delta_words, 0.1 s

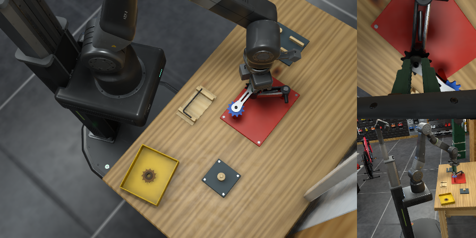R 118 1014 468, 0 100 0, 19 0 -98, 14. Camera 1109, -9 94 34, 100 9 0

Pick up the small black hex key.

R up 1 ccw 6
